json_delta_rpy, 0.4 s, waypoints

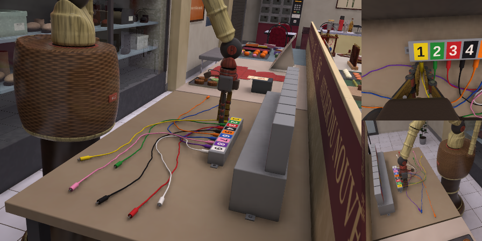R 604 165 39, -1 0 -100, 0 -100 0, 10. Base. Camera 838 -1136 486, -28 90 -34, 94 32 7

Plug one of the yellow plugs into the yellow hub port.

{"arm": {"position": {"x": 22.2, "y": 1.0, "z": 5.3}, "rotation": {"roll": 0.1, "pitch": -1.0, "yaw": -0.1}, "grip": 0.00}, "base": {"forward": -0.2, "left": 0.0, "turn_left": 0.0}}
